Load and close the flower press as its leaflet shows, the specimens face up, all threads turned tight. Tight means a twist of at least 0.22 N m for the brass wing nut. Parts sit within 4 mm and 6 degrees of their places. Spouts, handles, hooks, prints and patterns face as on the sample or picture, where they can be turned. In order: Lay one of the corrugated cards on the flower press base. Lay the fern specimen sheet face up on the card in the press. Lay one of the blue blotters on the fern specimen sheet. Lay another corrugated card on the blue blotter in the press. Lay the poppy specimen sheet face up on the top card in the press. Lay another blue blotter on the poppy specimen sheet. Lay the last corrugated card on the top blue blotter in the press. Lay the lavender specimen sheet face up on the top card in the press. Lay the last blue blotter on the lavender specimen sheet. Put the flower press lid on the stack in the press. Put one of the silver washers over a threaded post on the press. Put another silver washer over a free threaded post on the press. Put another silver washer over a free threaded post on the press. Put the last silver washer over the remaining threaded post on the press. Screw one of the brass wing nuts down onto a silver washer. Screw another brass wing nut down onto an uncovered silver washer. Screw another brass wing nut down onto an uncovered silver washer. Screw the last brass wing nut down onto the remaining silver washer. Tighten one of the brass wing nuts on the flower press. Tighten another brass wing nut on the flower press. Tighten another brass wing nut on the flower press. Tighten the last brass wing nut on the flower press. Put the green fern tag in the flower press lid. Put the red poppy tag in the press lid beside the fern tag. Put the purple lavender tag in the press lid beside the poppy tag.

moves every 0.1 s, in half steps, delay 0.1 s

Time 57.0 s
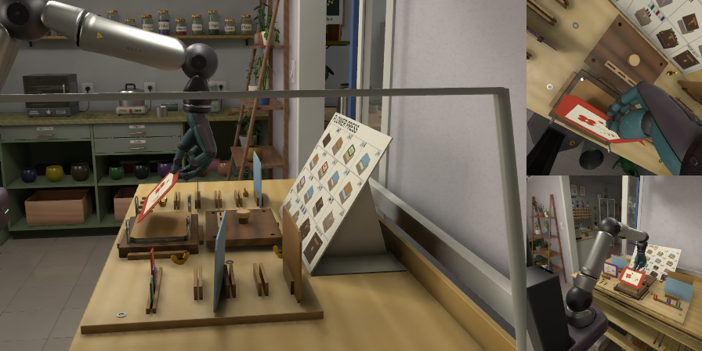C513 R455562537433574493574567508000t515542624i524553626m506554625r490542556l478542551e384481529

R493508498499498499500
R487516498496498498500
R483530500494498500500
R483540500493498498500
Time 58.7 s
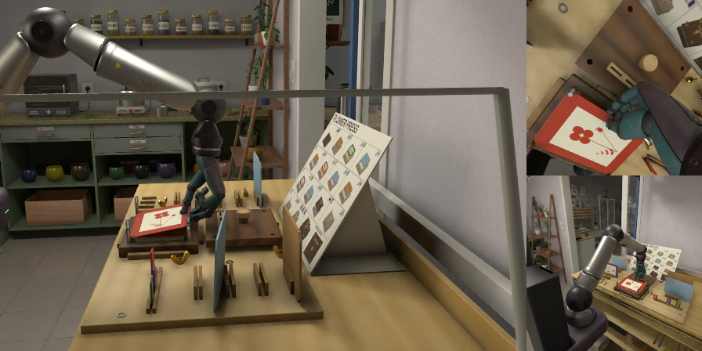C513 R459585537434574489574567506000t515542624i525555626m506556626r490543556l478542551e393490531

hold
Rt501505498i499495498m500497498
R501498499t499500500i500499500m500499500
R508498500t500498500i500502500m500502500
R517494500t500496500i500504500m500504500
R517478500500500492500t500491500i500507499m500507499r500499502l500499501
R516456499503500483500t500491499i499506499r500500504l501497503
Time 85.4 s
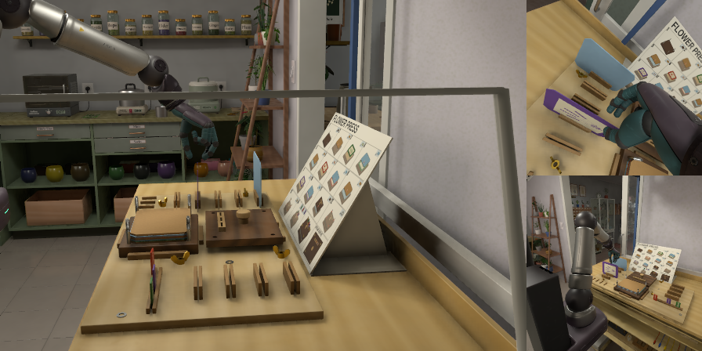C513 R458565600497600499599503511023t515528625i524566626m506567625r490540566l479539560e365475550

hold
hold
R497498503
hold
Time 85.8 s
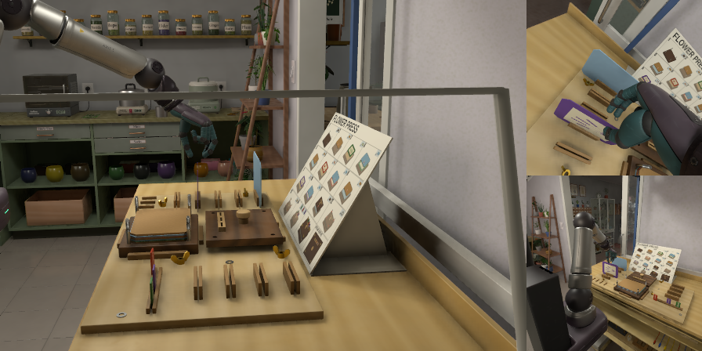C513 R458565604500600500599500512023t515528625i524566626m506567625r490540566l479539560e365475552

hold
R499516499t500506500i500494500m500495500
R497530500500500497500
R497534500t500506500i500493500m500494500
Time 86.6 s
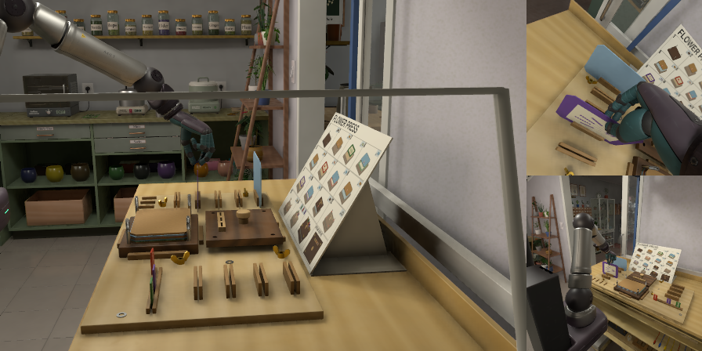C513 R457570605501600500599499512002t515538625i524554626m506556626r490540566l479539560e365476554

Rt500503499i499497499m500499499
Rt501506498i499496498m500498499r500500499l500500499
Rt501510497i499494498m499497498r500500497l500500497
Rt502512496i498493498m499495498
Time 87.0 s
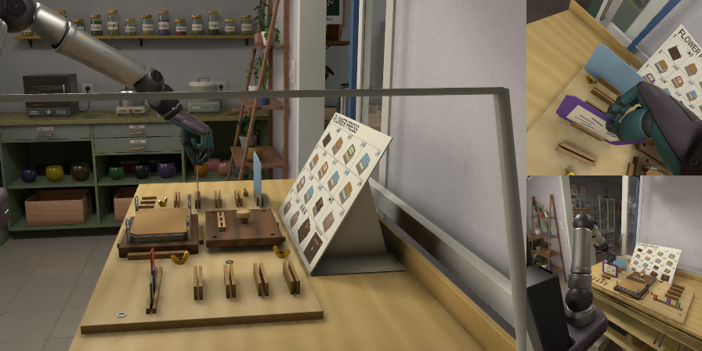C513 R458570605501600500599499512000t515540624i524552626m506553625r490540565l479539559e365477554

Rr500500497l501500497
Rt501511496i498492497r500500497l501501497
hold
R497492497r500500497l500500498
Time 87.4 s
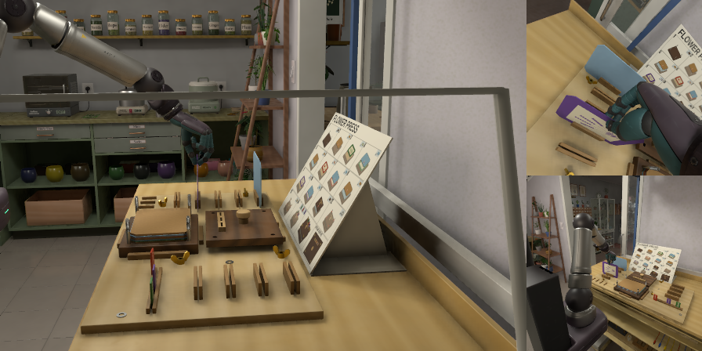C513 R458570605501600500599499512000t515540624i524552626m506553625r490540561l479540555e365477554

R499482496i498493497r500501497l500500498
R499464493
R499440487
R499426473500500506500r500501498l500501498
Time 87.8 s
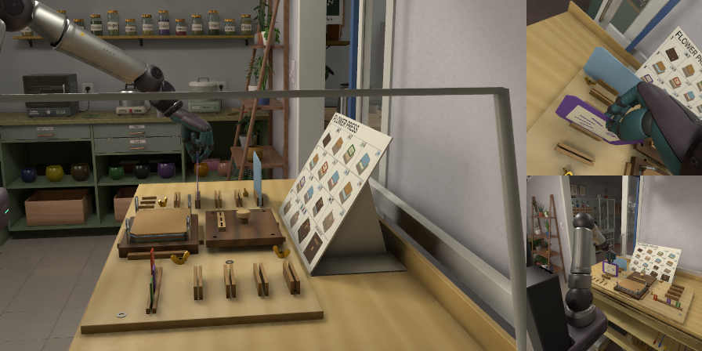C513 R458566604501600500599499511000t515540624i525552626m506553625r490541558l479540553e364475552

R501422452498500516500
R505434421496500531500
R505452390495500547500i498494498m500495498r499501499l500501499
R505470366496500556500
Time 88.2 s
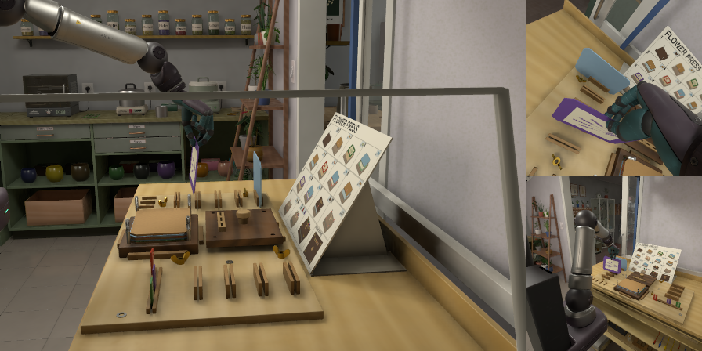C513 R458555593487599498599513511000t514540624i524551626m506553625r490542557l478541551e365473544

R502486349496500562500
R501494339497500558500
R500502334496498551500
R498506336496498542500
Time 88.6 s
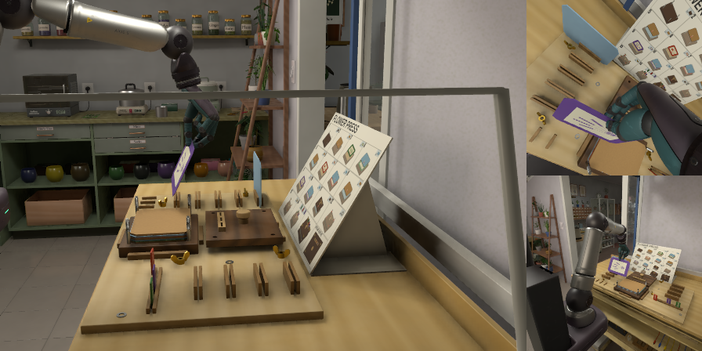C513 R458553568456590495589544510000t514540624i524551626m506553625r490542556l478542551e374476536

R495512339496500537500
R491520354498500532500
R487528377497500528500
R484534411497500523500
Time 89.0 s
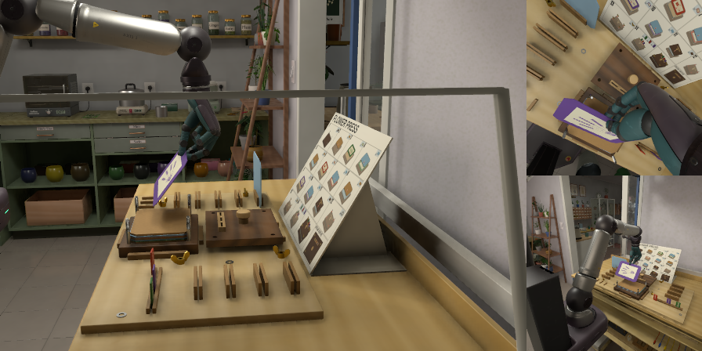C513 R457556544440579493579561509000t514540624i524551626m506553625r490542556l478542551e381479529

R484532446498500516500
R487526471498500510500
hold
Rm500494497r500501499
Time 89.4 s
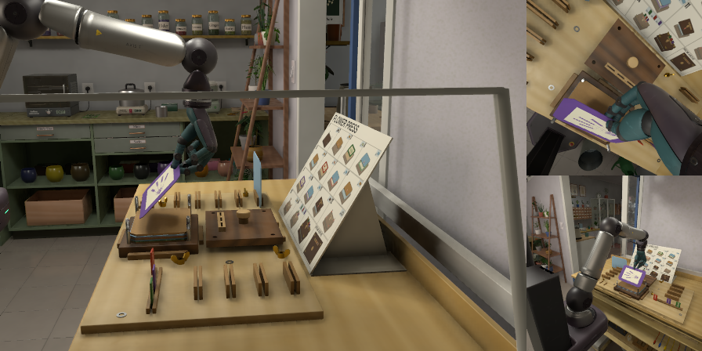C513 R455560537434575492574567508000t514540624i524551626m506553625r490542556l478542551e383481527

hold
hold
R493508498497502500500
R489516497496502498500
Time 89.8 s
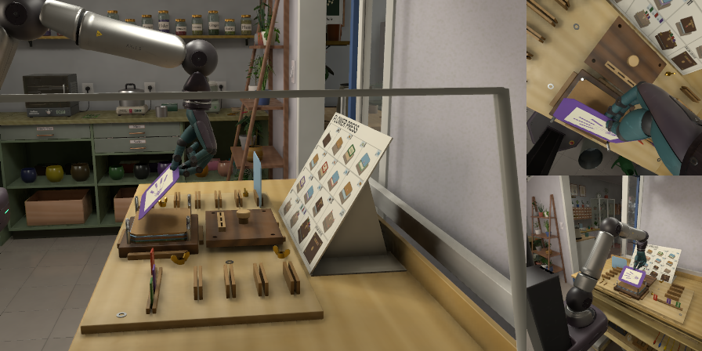C513 R455561537434574492574567508000t515540624i524551626m507553625r490543556l478542551e384481527

R486530497493504498500
R485542495492506500500
R494550497492506500500
R507556499
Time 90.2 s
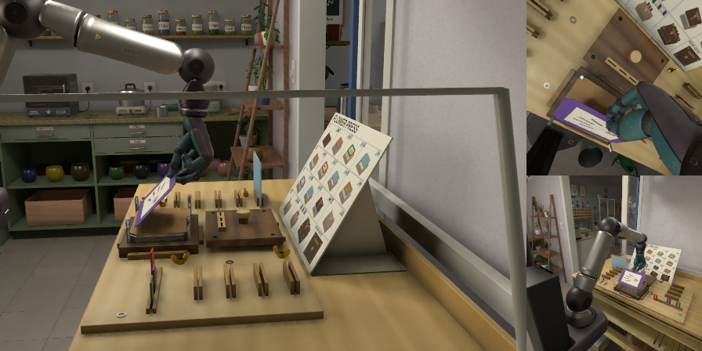C513 R453567536434574491574567503000t515540624i524551626m507553625r490543556l478542551e384481528

R520560500
R527564502
R527564502
R521560502
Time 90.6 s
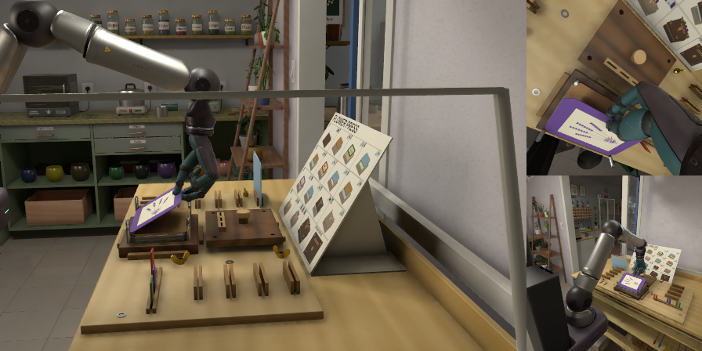C513 R457577537433574490574567502000t515540624i524552626m507553625r490543556l478542551e390486529

R514546500
R507532499
hold
Rm499493496
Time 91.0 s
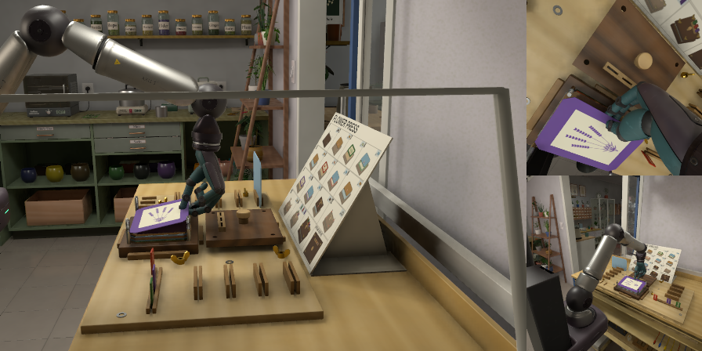C513 R459583537433574490574567502000t514540624i525553626m507554626r490543556l478542551e393489530

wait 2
Rt502508498i498493498m499494497
R500498500t501503499i499498499m500498499
R508498500t500499500i500501500m500501500
R516494502t500497500i500503500m500503500
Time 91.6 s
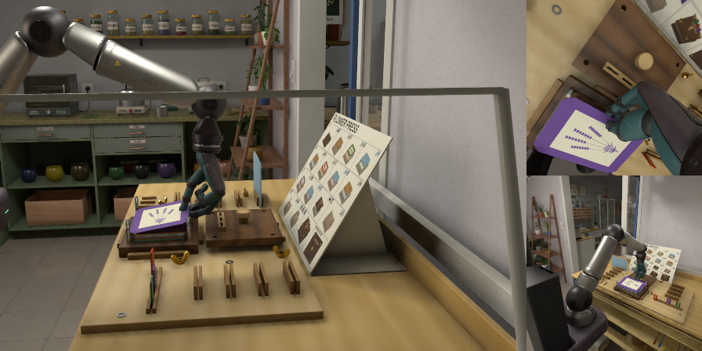C513 R459584537433574490574567501000t515539624i525554627m507555626r490543556l478542551e393490530

R520478500500500492500t500495500i500505500m500505499
R517458500503498483500t500491500i499510500m500508499r500498504l500498504
R510432499505498470500t500495500i499506499m499505499r500499503l500499503
R501418499505496465500m499502500r500498506l501498506
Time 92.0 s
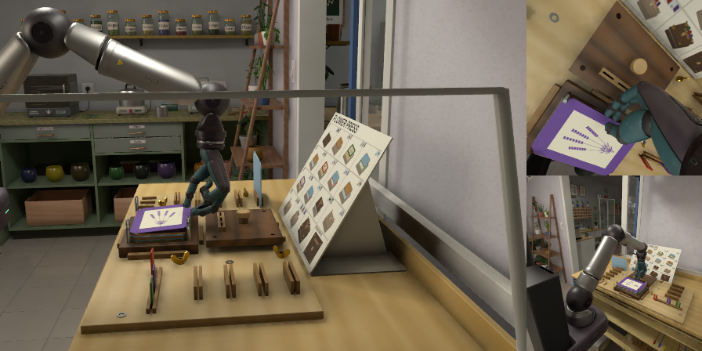C513 R463580537438578491578563502014t514532624i524562627m507562625r490542558l478541553e391487529

R499434499503498472500i500499499l501499503
hold
R499486499502500493500r500500502l500500502
Rr500500502
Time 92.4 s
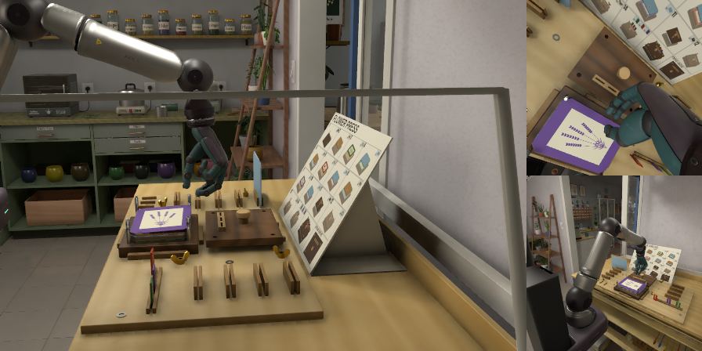C513 R463571537449586492586551504015t515531624i524562625m506562625r490540562l478539556e383481528

Rr500500502
Rr500500502l501500502
R501496507t500496500i500504500m500504500r500500502
R508496520502500496500
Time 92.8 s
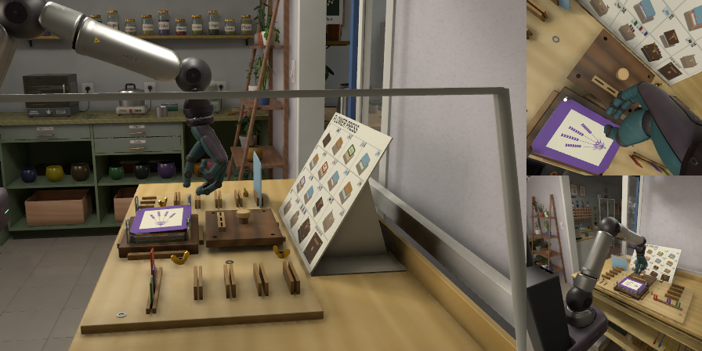C513 R463571537450586492586550505015t515531624i524562625m506562625r490540565l479539559e383481528

R519492546502498490500
R532488577502496484500
R544482607503496477500
R555478630505494473500
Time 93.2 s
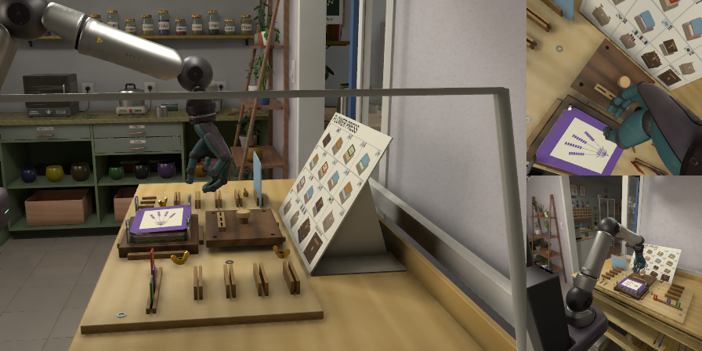C513 R467569546455589492589545506023t514528624i524566625m506566625r490540566l479539560e384481532

R559476643505494470500
R560474647505494470500
R562474649506494469500
R563476650506494469500
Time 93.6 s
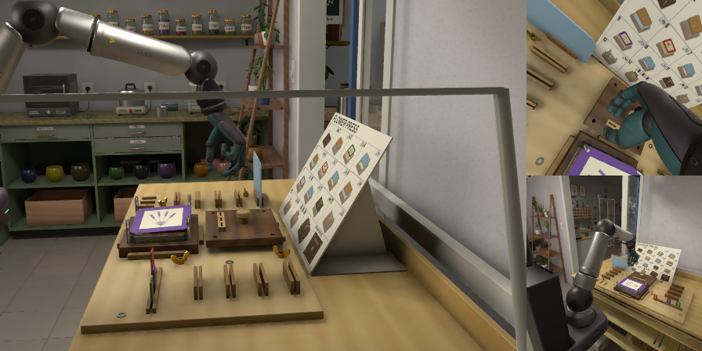C513 R478566569470595494595531510023t514528624i524566625m506566625r490540566l479539560e386485542

R562478651506494469500
R562482651508494468500
R557490644508494470500
R554498631508494473500
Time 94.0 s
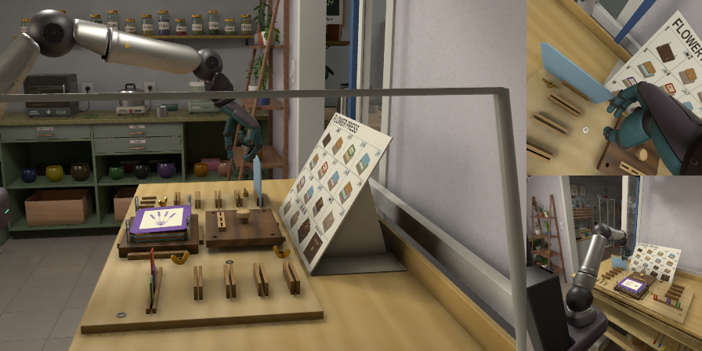C513 R489563594487599496598514514023t514528624i524566625m506566625r490540566l479539560e390493553

R543506606506496478500
R531510576506498483500
R517508544503498489500
hold
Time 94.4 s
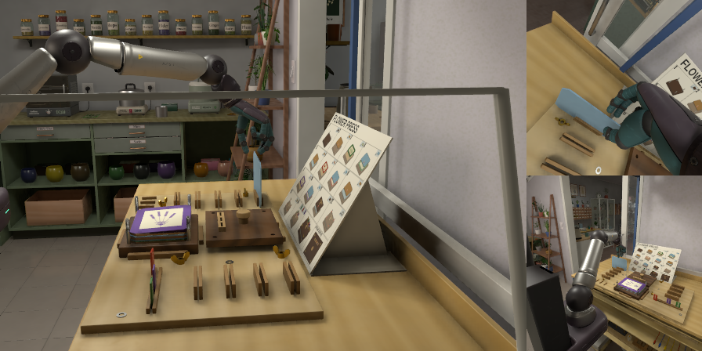C513 R496564612498600499599502517023t514528624i524566625m506566625r490540566l479539560e393501561

hold
hold
hold
R500516497500510500500t501506500i500495500m500495500
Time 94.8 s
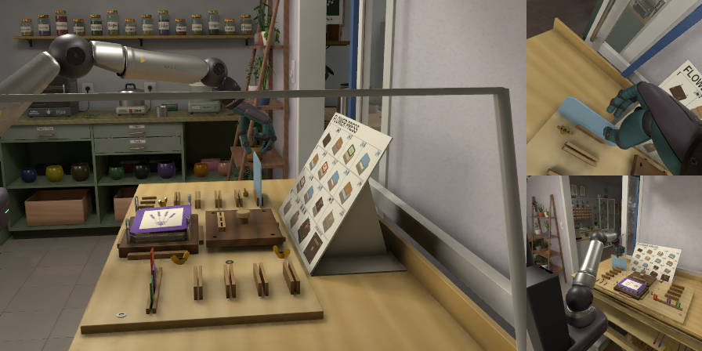C513 R497565614500600500598500517023t514528624i524566625m506566625r490540566l479539560e393502562

R503532497500520500500
R503534497500518500500t500506500i500494500m500495500
R500524497t500505500i499494500m500495500
Rt500504500i500494500m500495500
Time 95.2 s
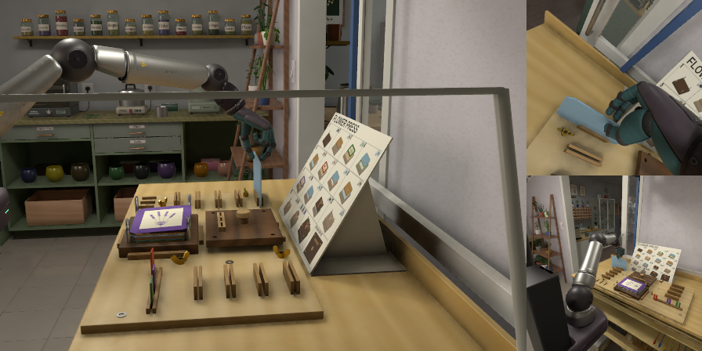C513 R497569614500600500600500509010t515534624i524559626m506560625r490540566l479539560e393504565

Rt500504500i500494500m500495500
R497500497t500505500i500494500m500495500
Rt500505500i500495500m500495500
Rt500501499i499498499m500499499
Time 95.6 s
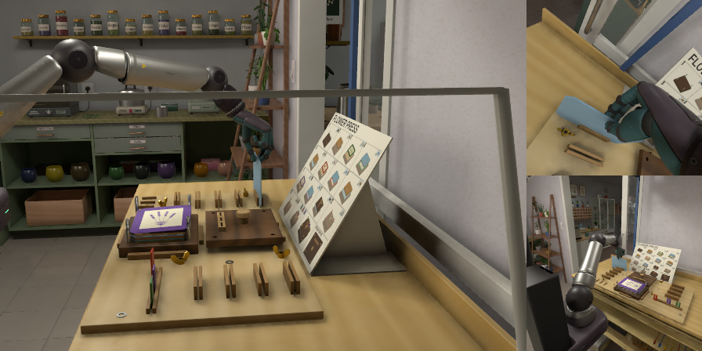C513 R497570613500600500600500508000t515538625i524553626m506554626r490540566l479539560e393504565

Rt500505498i499497498m500498498r500500499l500500499
Rt501510496i498495498m500497498r500500497l500500497
Rt501512496i499494498m500496498
Rr500500497l501500497
